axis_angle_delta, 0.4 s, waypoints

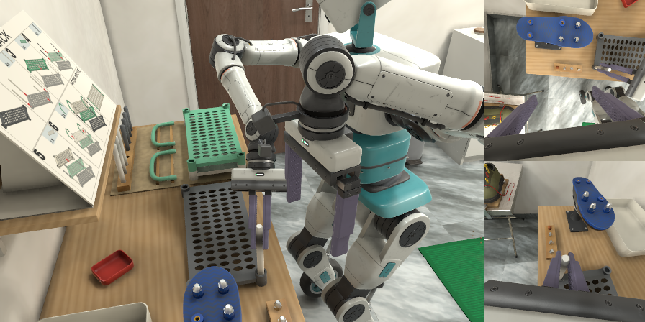R 465 234 146, 33 63 -70, 88 -47 0, 15. L 437 399 345, 0 0 -100, 0 -100 0, 128. Base. Camera 709 802 786, -29 -78 -56, -92 39 -5

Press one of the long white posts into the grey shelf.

right position: 0.0 0.0 0.0; rotation: -0.40 0.92 0.00 0.5; gripper: 3.6
left position: 0.2 0.1 -0.1; rotation: -0.46 0.88 -0.09 0.1
base: 0.0 0.0 0.0
